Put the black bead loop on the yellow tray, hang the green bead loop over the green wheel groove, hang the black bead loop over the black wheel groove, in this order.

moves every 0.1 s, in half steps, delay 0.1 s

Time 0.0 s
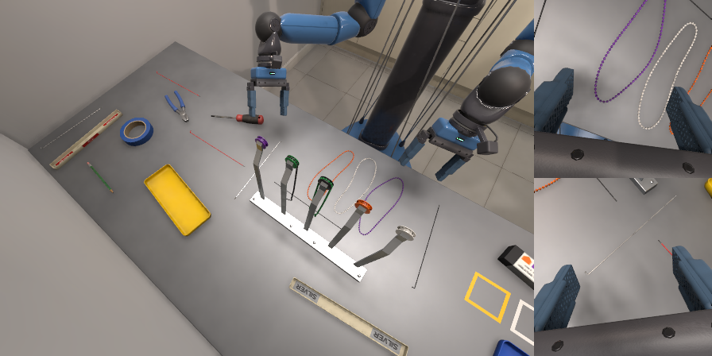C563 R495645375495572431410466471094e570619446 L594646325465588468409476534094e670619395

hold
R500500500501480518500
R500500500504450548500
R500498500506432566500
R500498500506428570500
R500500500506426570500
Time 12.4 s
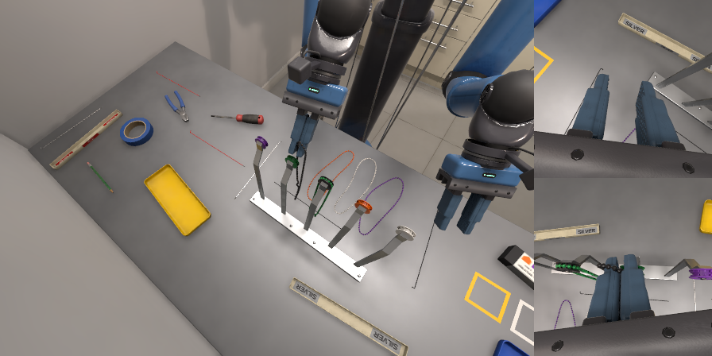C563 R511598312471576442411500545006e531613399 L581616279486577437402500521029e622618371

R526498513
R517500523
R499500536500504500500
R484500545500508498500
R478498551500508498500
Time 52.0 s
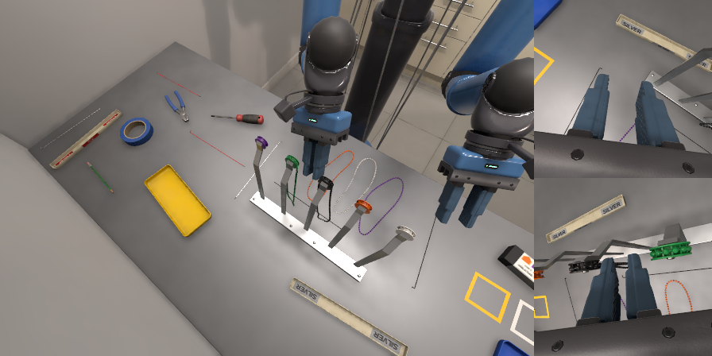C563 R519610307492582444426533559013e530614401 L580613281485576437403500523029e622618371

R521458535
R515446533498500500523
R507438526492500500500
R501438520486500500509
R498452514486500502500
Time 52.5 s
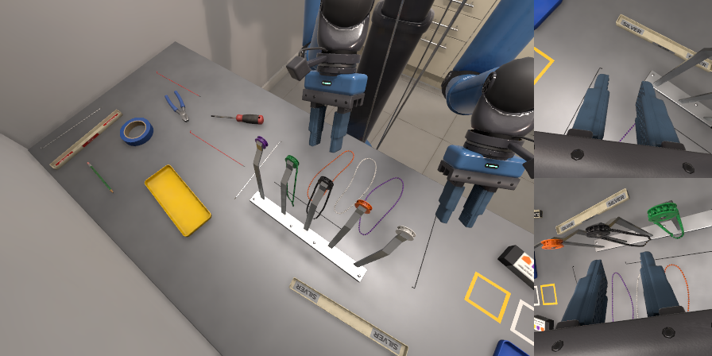C563 R524598316492581441426535558036e532614400 L581613281485576437403500523029e622618371

R498468510488500502500
hold
hold
R500500500
hold
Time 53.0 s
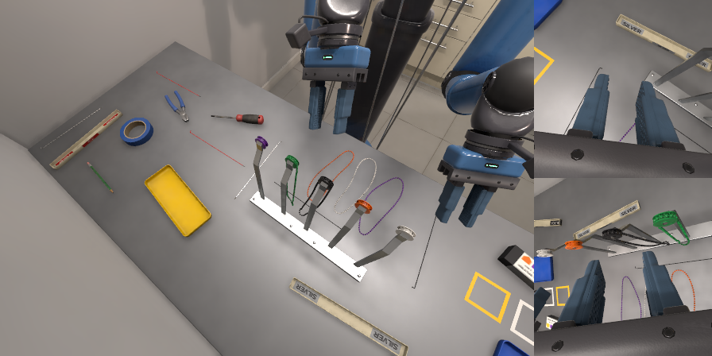C563 R524590319492575435426539555040e531614400 L581613281485576437403500523029e622618371

hold
hold
hold
hold
hold
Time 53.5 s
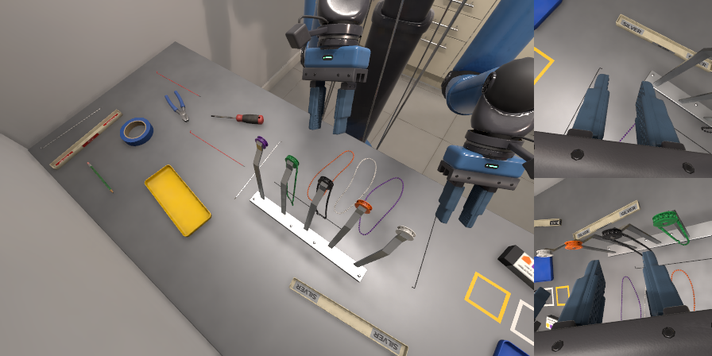C563 R524590319492575435426539555040e531614400 L581613281485576437403500523029e622618371

hold
hold
hold
hold
hold
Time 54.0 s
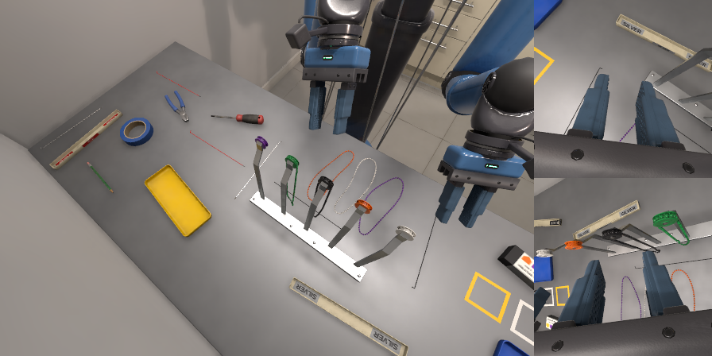C563 R524590319492575435426539555040e531614400 L581613281485576437403500523029e622618371

hold
hold
hold
hold
hold
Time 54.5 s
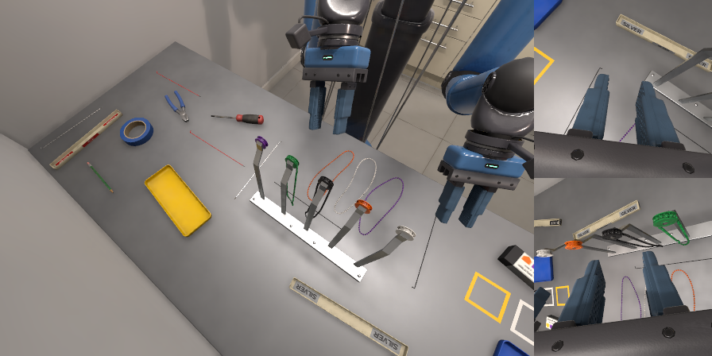C563 R524590319492575435426539555040e531614400 L581613281485576437403500523029e622618371

hold
hold
hold
hold
hold
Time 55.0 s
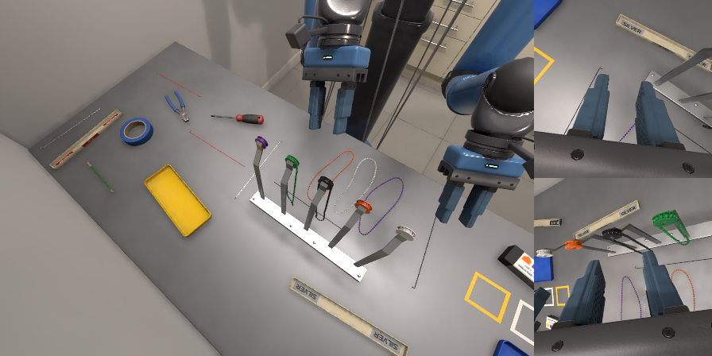C563 R524590319492575435426539555040e531614400 L581613281485576437403500523029e622618371

hold
hold
hold
hold
hold
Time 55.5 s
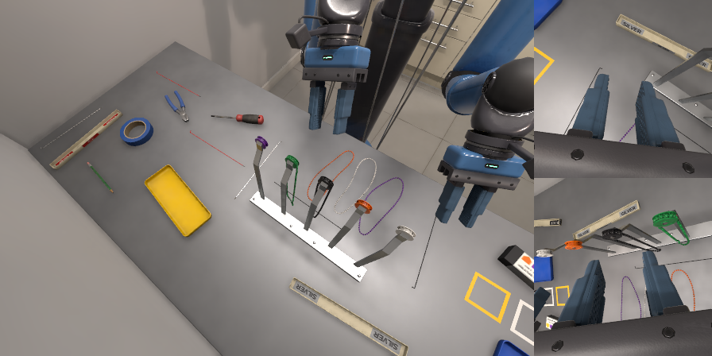C563 R524590319492575435426539555040e531614400 L581613281485576437403500523029e622618371

hold
hold
hold
hold
hold
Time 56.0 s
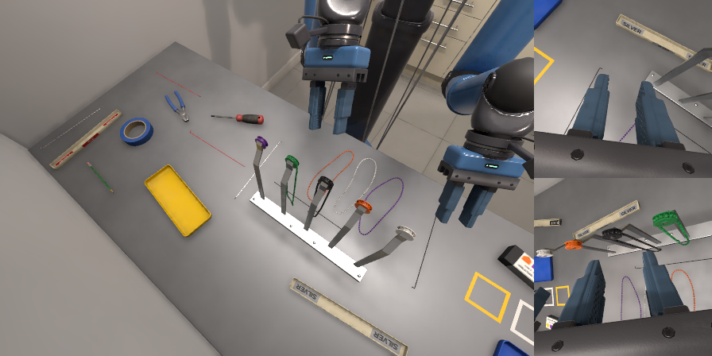C563 R524590319492575435426539555040e531614400 L581613281485576437403500523029e622618371

hold
hold
hold
hold
hold
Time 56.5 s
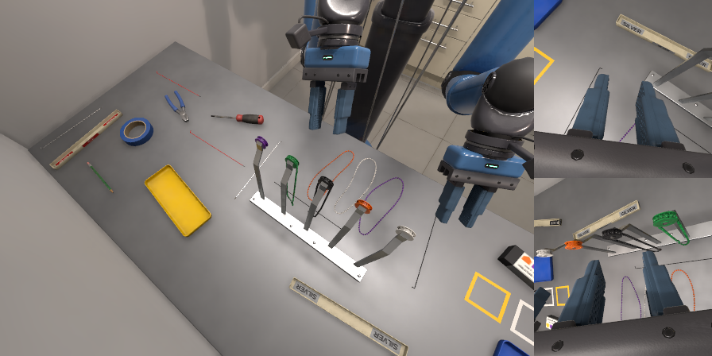C563 R524590319492575435426539555040e531614400 L581613281485576437403500523029e622618371

done
